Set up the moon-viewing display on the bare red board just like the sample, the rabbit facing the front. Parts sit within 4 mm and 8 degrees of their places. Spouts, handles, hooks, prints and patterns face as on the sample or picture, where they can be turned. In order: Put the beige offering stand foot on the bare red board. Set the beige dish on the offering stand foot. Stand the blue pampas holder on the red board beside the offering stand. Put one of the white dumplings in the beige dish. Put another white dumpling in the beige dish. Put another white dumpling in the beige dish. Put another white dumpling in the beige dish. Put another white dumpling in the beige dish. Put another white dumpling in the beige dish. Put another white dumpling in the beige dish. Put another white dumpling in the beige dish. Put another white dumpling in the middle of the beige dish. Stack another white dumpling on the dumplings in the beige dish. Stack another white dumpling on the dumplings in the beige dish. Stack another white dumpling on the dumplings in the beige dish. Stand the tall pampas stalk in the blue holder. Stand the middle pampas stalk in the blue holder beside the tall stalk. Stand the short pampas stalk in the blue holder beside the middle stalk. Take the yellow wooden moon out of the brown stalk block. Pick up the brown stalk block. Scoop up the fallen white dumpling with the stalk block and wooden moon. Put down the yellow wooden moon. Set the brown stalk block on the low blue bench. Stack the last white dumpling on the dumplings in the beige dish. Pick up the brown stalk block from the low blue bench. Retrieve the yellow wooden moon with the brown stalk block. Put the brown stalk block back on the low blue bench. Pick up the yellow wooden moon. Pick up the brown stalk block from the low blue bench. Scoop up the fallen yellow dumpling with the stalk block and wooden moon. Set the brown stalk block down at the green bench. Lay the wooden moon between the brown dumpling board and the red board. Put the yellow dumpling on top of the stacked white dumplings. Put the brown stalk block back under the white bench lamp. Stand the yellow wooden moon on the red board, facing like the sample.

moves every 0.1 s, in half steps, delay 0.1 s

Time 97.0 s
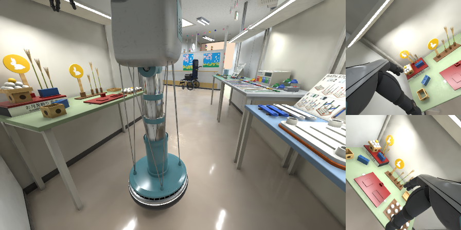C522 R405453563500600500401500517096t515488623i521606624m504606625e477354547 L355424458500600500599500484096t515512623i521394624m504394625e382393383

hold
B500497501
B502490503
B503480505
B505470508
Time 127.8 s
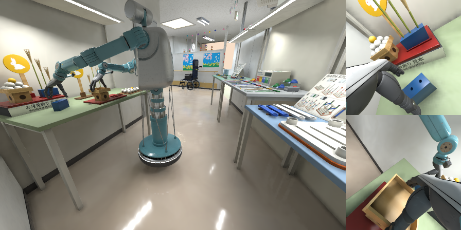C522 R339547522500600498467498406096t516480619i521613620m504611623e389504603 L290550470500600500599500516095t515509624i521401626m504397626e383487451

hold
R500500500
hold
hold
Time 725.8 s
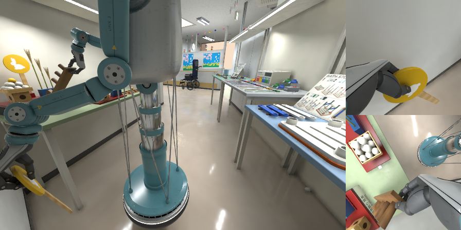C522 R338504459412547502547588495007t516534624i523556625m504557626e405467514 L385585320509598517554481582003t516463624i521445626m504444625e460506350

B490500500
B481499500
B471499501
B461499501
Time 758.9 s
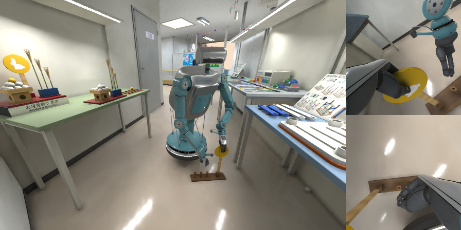C522 R580709475561551560463586464000t514541623i521551625m504549625e517608476 L611680480500600496493504600003t515463624i520445626m504444625e650598558

Le503498495
hold
hold
hold
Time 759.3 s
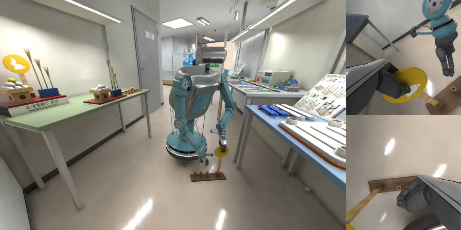C522 R580709475561551560463586464000t514541623i521551625m504549625e517608476 L611680480500600495493505600003t515463624i520445626m504444625e650598557

L500502500
L500504500
L500504500
L500504500
hold
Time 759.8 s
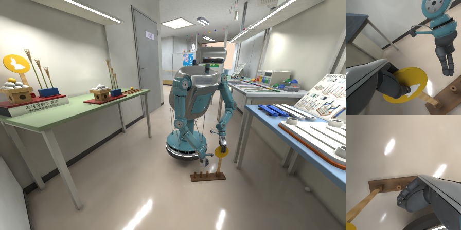C522 R580709475561551560463586464000t514541623i521551625m504549625e517608476 L611681480500600496493504600003t515463624i520445626m504444625e650598557

hold
hold
L500508500
L500516500
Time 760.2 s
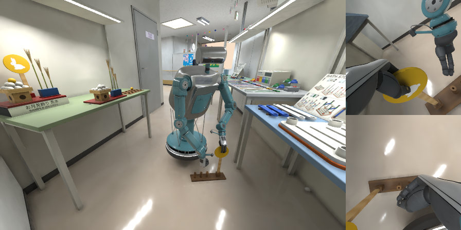C522 R580709475561551560463586464000t514541623i521551625m504549625e517608476 L611682480500600495492504600003t515463624i520445626m504444625e650598557

L500522500
L500524500
L500524500
L500524500
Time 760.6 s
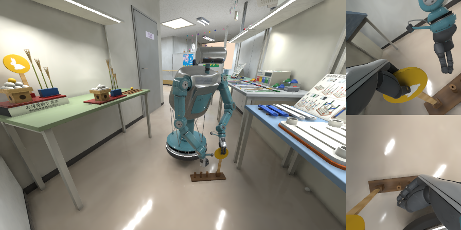C522 R580709475561551560463586464000t514541623i521551625m504549625e517608476 L611687480500600496493504600003t515463624i520445626m504444625e647600556

L500520500
L500516500
L500510500
L500506500
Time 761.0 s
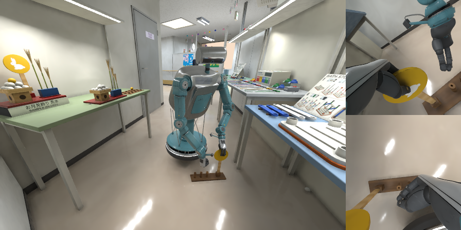C522 R580709475561551560463586464000t514541623i521551625m504549625e517608476 L611691480500600496493504600003t515463624i520445626m504444625e644601555

hold
hold
hold
R490498490500502500500t501500500i500500501m500502500 L500500500
R478494477500506500500t500491501i501510502m500512502e471498482 L500502500
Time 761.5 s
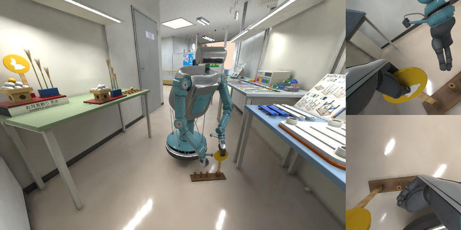C522 R580709475561551560463586464000t514541623i521551625m504549625e517608476 L611691481500600496493504600003t515463624i520445626m504444625e644601555

R461490462500512502500t500481501i501520502m500517501e449494467
R449488449498516502500t500479500i499516499m501519500e439492469
R440486443498518502500t501486500i499514498m501513499
R438484441500518502500m500509500
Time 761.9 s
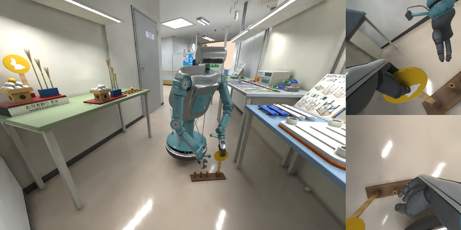C522 R573707468565553555460585466025t514526624i522566627m504565626e508607471 L611692480500600496493504600003t515463624i520445626m504444625e644601555

R439484439499518504500i500505500m500505500
R439486439497518504500t500499500
R441486439498518502500
R444486444500516502500
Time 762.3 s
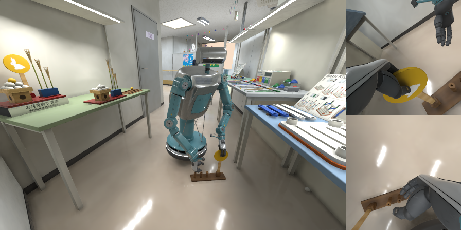C522 R560704454570555545454584471040t515519624i521574626m504574625e496604467 L611691481500600496493504600003t515463624i520445626m504444625e644602555

R456490456500514502500
R471494470
R487496485498504500500
hold
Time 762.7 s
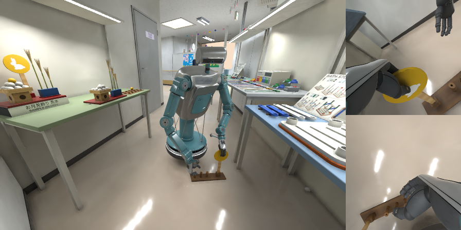C522 R551702445574556538450583475040t515519624i521574626m504574625e490601464 L611691481500600496493504600003t515463624i520445626m504444625e644602555

L500500500
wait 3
Lt501490497i500508497m500503499
Lt500499500i500501500m500501500
Lt500501500i500499500m500499500
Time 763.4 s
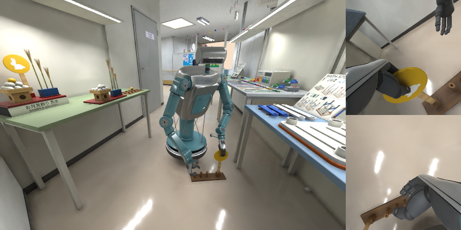C522 R551702444574556537450583474040t515519624i521574626m504574625e490601464 L611692481500600496493504600004t514464625i520445626m504444625e644602555

Lt500501500i500498500m500498500
Lt500501499i500498499m500497499
Lt500502500i500497500m500497500
Lt500508500i500491500m500492500
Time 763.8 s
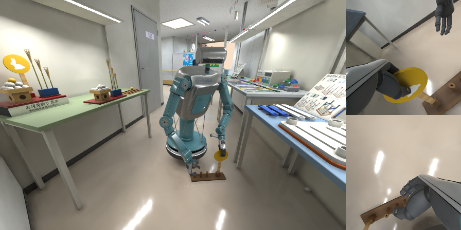C522 R551702444574556537450583474040t515519624i521574626m504574625e490601464 L611692481500600496493504600009t514466624i520442625m504441625e644602555

Lt501512500i501487500m500487501
Lt501511500i501489500
Li501493500
hold
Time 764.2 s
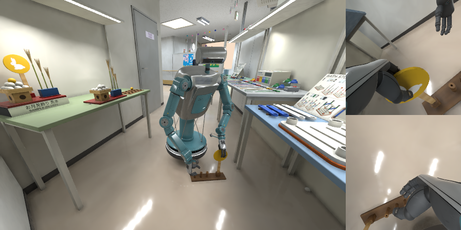C522 R551702444574556537450583474040t515519624i521574626m504574625e490601464 L611691480500600496493504600033t515477625i521429626m504429626e644602555

hold
hold
hold
hold
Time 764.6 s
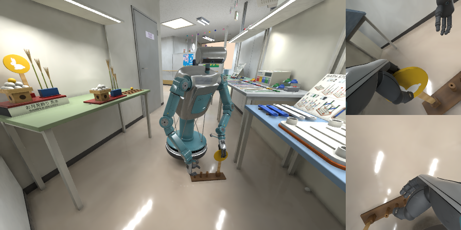C522 R551702444574556537450583474040t515519624i521574626m504574625e490601464 L611692481500600496493504600036t515479625i521428626m504428626e644602555

hold
hold
hold
L500500500500500498500
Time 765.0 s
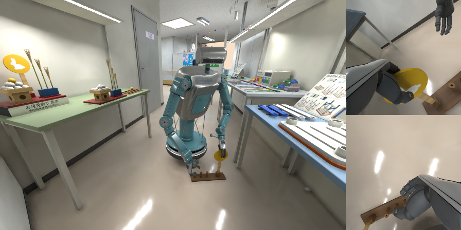C522 R551702444574556537450583474040t515519624i521574626m504574625e490601464 L611692481500600496493504600036t515479625i521428626m504428626e644602555

L500500500499500494500
L498500500500500490500
L496500499501500486500
L494502501502500480500e484506489
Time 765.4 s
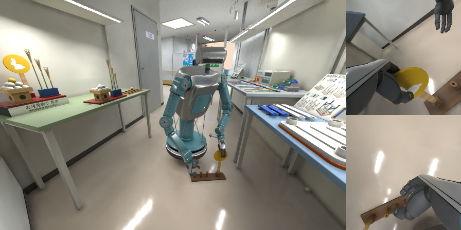C522 R551702444574556537450583474040t515519624i521574626m504574625e490601464 L611691480505600496493505600036t515479625i521428626m504428626e643602555

L494502501503500474500
L496502499502500470500
L494502499502500468500
L494502499503500466500
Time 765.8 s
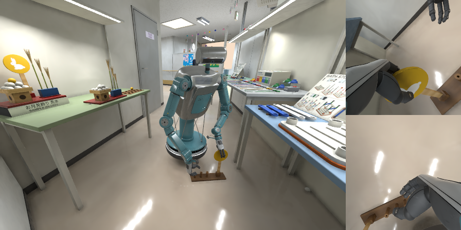C522 R551702444574556537450583474040t515519624i521574626m504574625e490601464 L611692481524597497494504600036t515479625i521428626m504428626e638604553

L494502499503500466500
L494502501503500466500
L494502501502500468500
L496502499502500470500
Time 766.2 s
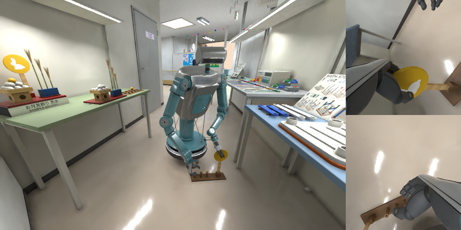C522 R551702444574556537450583474040t515519624i521574626m504574625e490601464 L611692481547588499495504600036t515479625i521428626m504428626e629606549

L496502499501500474500
L496502499502500480500
L496502499501500486500
L498502500500500490500
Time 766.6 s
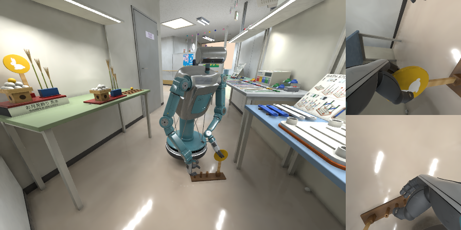C522 R551702444574556537450583474040t515519624i521574626m504574625e490601464 L610692480562579500495504600036t515479625i521428626m504428626e620607545

hold
hold
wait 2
Lt500494500i500506500m501506500
L502500502
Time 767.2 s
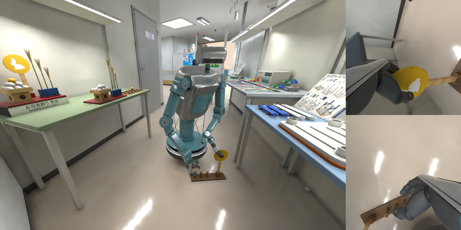C522 R551702444574556537450583474040t515519624i521574626m504574625e490601464 L610692480564577500495504600035t515478625i521428626m504428626e618607544

Lt500494500i500506500m500506500
Lt500495500i500506500m500506500
Lt500495500i500506500m500506500
Lt500495500i500506500m500506500
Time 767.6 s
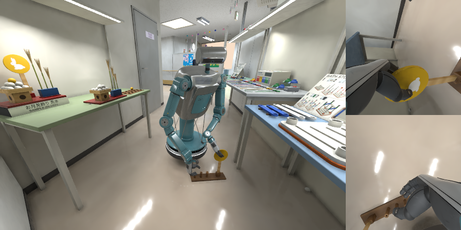C522 R551702444574556537450583474040t515519624i521574626m504574625e490601464 L611692481564577500495504600020t515471625i521436626m504436626e618607544

Lt500495500i500506500m500506500
Lt500495500i500506500m500506500
Lt500495500i500507500m500506500
Lt500495499i500507499m500506499
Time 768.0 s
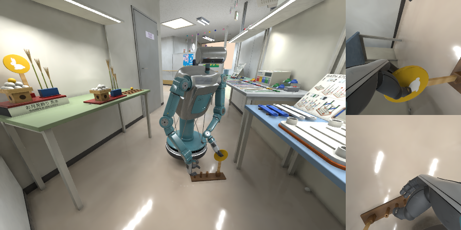C522 R551702444574556537450583474040t515519624i521574626m504574625e490601464 L610692481564577500495504600007t515466625i521443626m504443626e618607544

Lt500495498i500504498m500502498
Lt501485495i499508496m500504497
Lt502477491i499513494m500506496
Lt502476490i499515493m501508496
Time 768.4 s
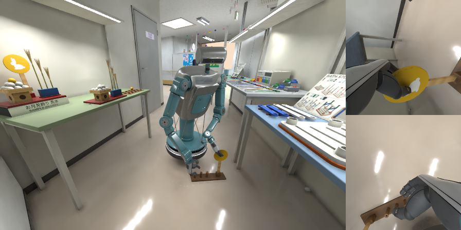C522 R551702444574556537450583474040t515519624i521574626m504574625e490601464 L610692481564577500495504600004t515464624i521445625m504445625e618607544

hold
hold
L500502500
L500504500
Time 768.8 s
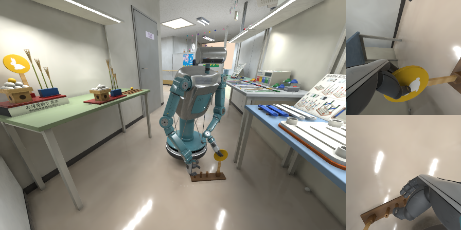C522 R551702444574556537450583474040t515519624i521574626m504574625e490601464 L610692481564577500495504600003t516463624i522445625m505445625e618607544

L502502500
L508502502502500502500
L512502502501500504500
L514500503501500506500
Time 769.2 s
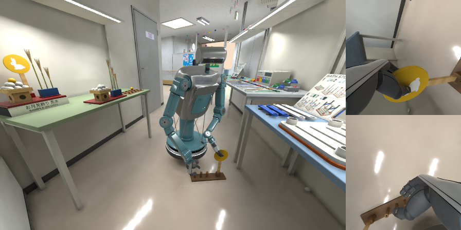C522 R551702444574556537450583474040t515519624i521574626m504574625e490601464 L611692481564577500495503600003t515463624i522446625m505445625e618607544

L518500504498500508500
L522498502498500508500
L526498503500500508500e535496507
L526496501500500508500
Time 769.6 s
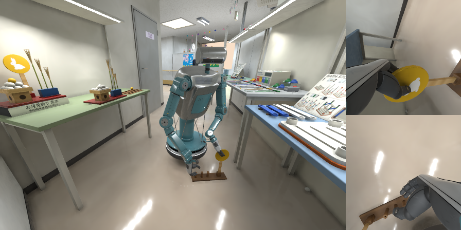C522 R551702444574556537450583474040t515519624i521574626m504574625e490601464 L614692481559581500495504600003t516463624i522445625m505445625e623607547

L524496501500500510500
L524494501498500510500
L524494503498500510500
L522496502498500510500
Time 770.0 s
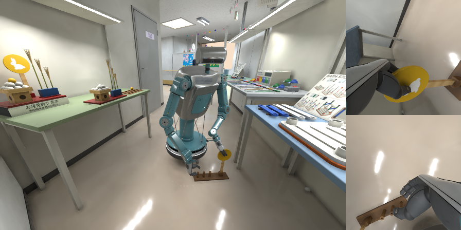C522 R551702444574556537450583474040t515519624i521574626m504574625e490600464 L620691481554584499495504600003t516463624i522445625m505445625e630606549

L520498502500500508500t503477491
L518496502500500508500
L516496501
L514498501499500506500
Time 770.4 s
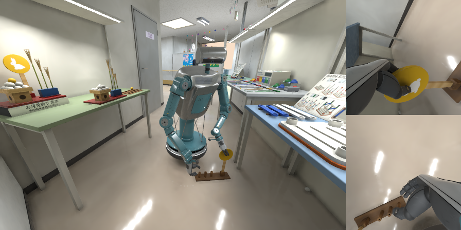C522 R551702444574556537450583474040t515519624i521574626m504574625e490600464 L624691482549587499495504600003t516464624i522445625m505445625e636604551

hold
hold
hold
L496502499
L492504500
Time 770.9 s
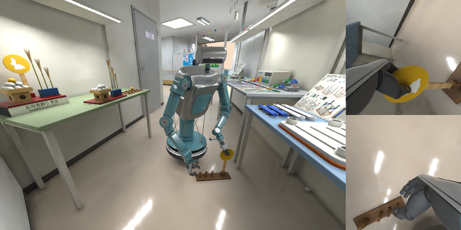C522 R551702444574556537450583474040t515519624i521574626m504574625e490600464 L625691482547588499495504600003t516464624i522445625m505445625e638604552

L482504500
L474502499
L470502496
L466502497
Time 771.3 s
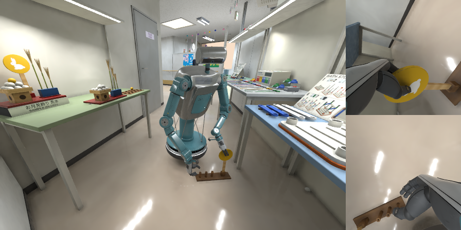C522 R551702444574556537450583474040t515519624i521574626m504574625e490600464 L622691482547588499495504600003t516464624i522445625m505445625e635605551

L464500497
L464500499
L468500498
L466500497e480504488
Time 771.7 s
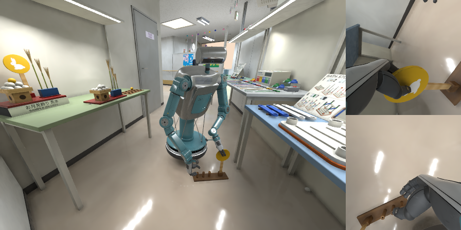C522 R551702444574556537450583474040t515519624i521574626m504574625e490600464 L615692481547588499495504600003t516464624i522445625m505445625e630606550

L466500497e480502486
L468500498e478504489
L470500498e479504494
L474500499
